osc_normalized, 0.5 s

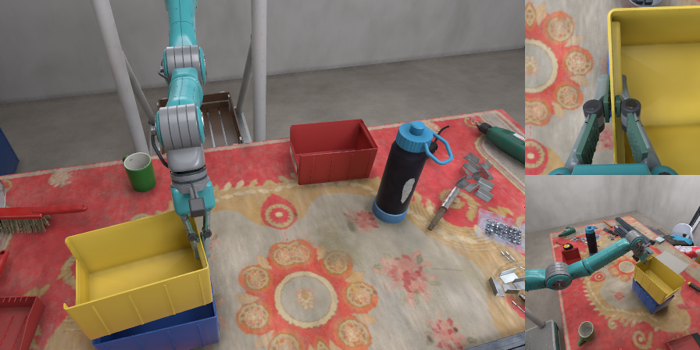R 1223 -40 246, 45 1 -89, 11 -99 4, 3. Camera 1668 -20 853, -71 15 -69, 21 98 0

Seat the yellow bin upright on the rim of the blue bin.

[0.026, 0.004, -0.022, 0.008, 0.002, 0.009, 0.99]
